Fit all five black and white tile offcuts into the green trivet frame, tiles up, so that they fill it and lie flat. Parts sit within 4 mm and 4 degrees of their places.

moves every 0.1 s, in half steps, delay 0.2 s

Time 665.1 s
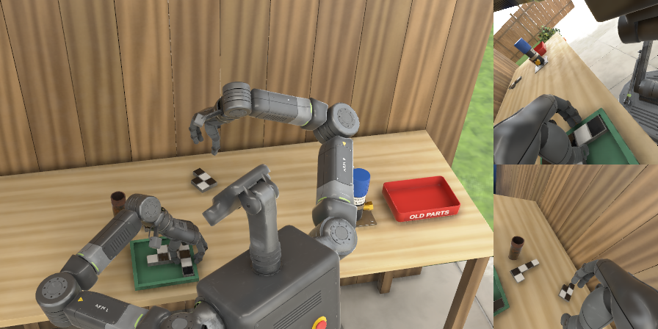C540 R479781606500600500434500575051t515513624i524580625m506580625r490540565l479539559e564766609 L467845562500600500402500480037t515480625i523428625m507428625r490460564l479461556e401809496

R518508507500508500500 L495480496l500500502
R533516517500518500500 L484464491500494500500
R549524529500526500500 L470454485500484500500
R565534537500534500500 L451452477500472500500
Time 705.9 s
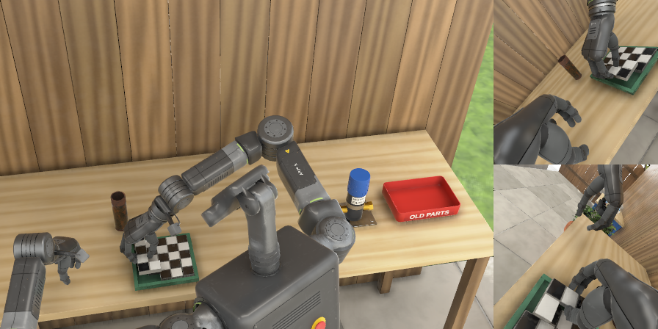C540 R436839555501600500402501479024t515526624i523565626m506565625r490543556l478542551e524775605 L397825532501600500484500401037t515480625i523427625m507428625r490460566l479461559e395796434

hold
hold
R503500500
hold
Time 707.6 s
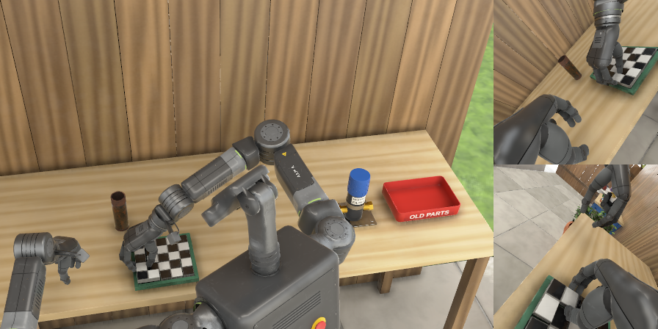C540 R436843555499600498402499480024t515526624i523565626m506565625r490543556l478542551e524778605 L397825532501600500484500401037t515480625i523427625m507428625r490460566l479461559e395796434

R494504498504500477500
hold
hold
hold
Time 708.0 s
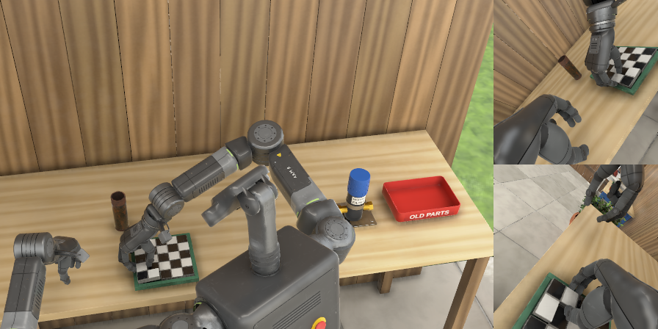C540 R436844555512599500403512481024t515526624i523565626m506565625r490543556l478542551e519777602 L397825532501600500484500401037t515480625i523427625m507428625r490460566l479461559e395796434

hold
Rt501509498i500495499m500496499
Rt500501500i500499500m500499500
Rt500499500i500501500m500501500
Rt500499500i500502500m500502500
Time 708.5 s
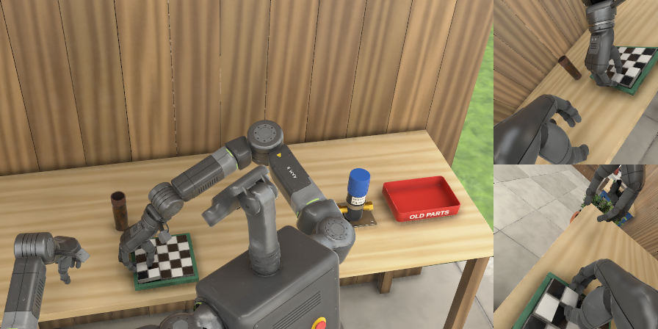C540 R436844555512599500403512481025t515525624i524565626m506566625r490543556l478542551e519777602 L397825532501600500484500401037t515480625i523427625m507428625r490460566l479461559e395796434

Rt500499500i500502500m500502500
Rt500497500i500504500m500504500r500500501l500500501
Ri500506500m500505500r500498504l500498504
Rr500499503l500499503
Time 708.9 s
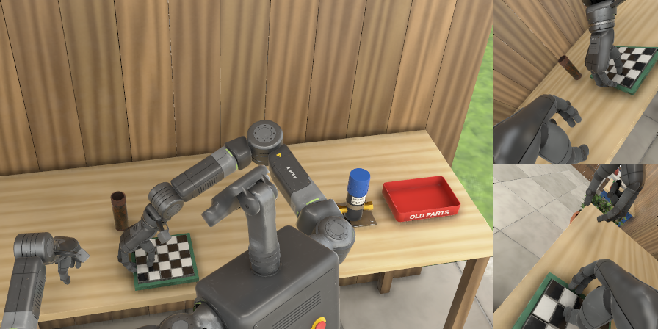C540 R436844555512599500403512481029t514524624i524568626m506568625r490543556l478542551e519777602 L397825532501600500484500401037t515480625i523427625m507428625r490460566l479461559e395796434

Ri500502500r500498506l500499504
Rr500499504l501500503
R503496500r500500504l500500503
R504488498r500500502l500500502
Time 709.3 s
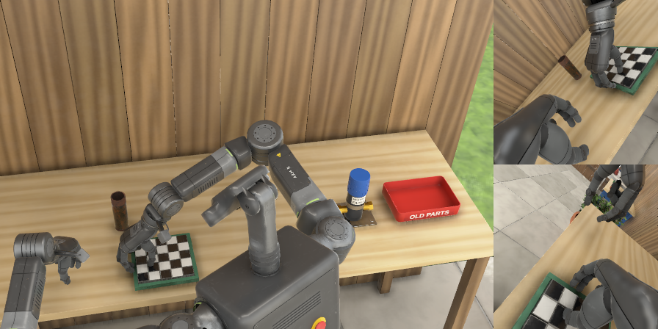C540 R436844555512599500403512481036t514522624i524573626m506572625r490540562l478540556e519777602 L397825532501600500484500401037t515480625i523427625m507428625r490460566l479461559e395796434

R511472496r500500502l500500502
R521454491500500503500r500500502e518468500
R537438481500500506500t501500500r500500502e531452500
R555428473501500508500l501499501
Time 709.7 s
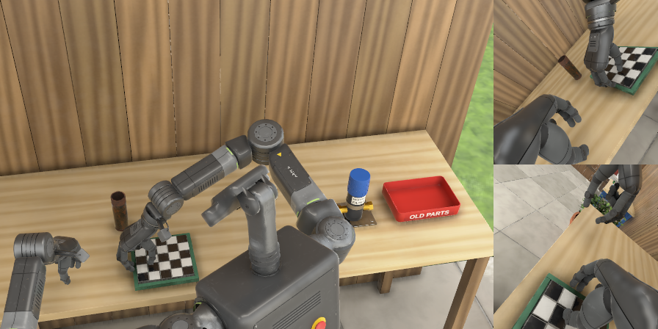C540 R437841555512599500403512481036t514521624i524573626m506573625r490541565l478540558e521774603 L397825532501600500484500401037t515480625i523427625m507428625r490460566l479461559e395796434

R572428464499500510500
R581432461499500510500
R582440459501500508500
R575448461499500507500e554460499
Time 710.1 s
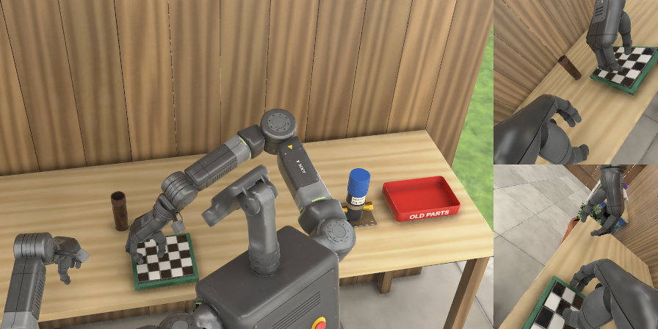C540 R449826549505600500402505481036t515521624i524573626m506573625r490541566l479539559e531765604 L397825532501600500484500401037t515480625i523427625m507428625r490460566l479461559e395796434

R564458468500498506500e545466496
R552468473499498504500e538472496
R541476480500500503500
R527486486
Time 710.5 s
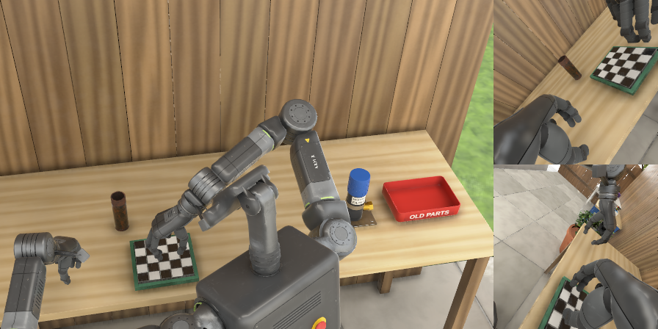C540 R461817543500600501402500480036t515521624i524573626m506573625r490541566l479539559e540758604 L397825532501600500484500401037t515480625i523427625m507428625r490460566l479461559e395796434

R516492493
hold
hold
hold
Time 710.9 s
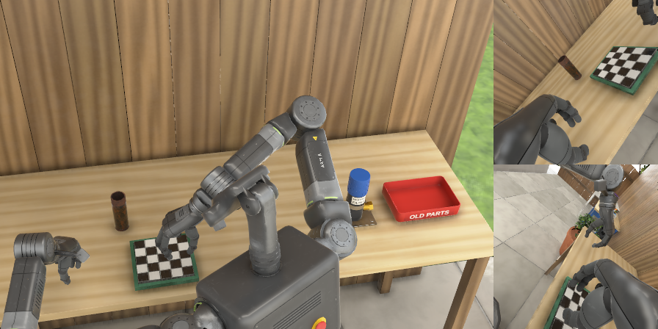C540 R465814541500600500402500481036t515521624i524573626m506573625r490541566l479539559e543756603 L397825532501600500484500401037t515480625i523427625m507428625r490460566l479461559e395796434

hold
hold
hold
hold
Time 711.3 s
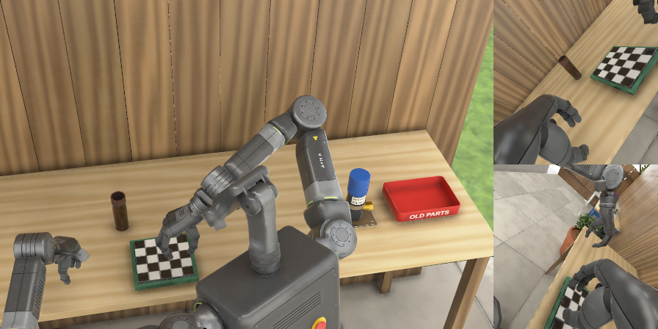C540 R465814541500600500402500481036t515521624i524573626m506573625r490541566l479539559e542757603 L397825532501600500484500401037t515480625i523427625m507428625r490460566l479461559e395796434

hold
hold
hold
hold
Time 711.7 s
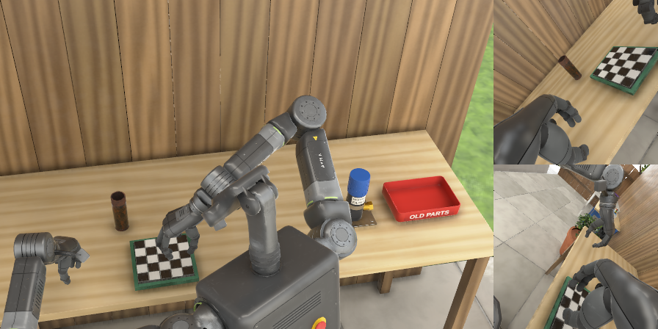C540 R465814541500600500402500481036t515521624i524573626m506573625r490541566l479539559e542757603 L397825532501600500484500401037t515480625i523427625m507428625r490460566l479461559e395796434

done
